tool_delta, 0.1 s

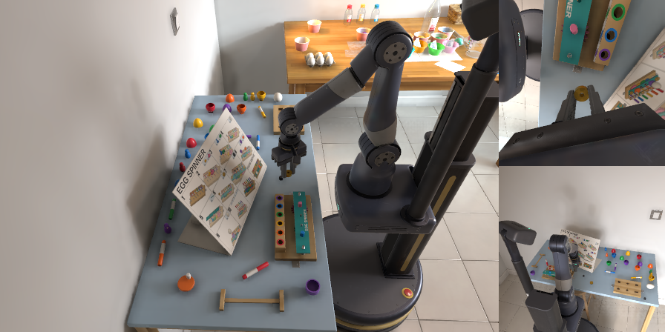R 98 857 838, 1 100 0, -89 1 -46, 25. Base. Camera 957, -3 70 71, 100 5 0

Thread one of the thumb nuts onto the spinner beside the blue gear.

R552521500499500470475 B500500500
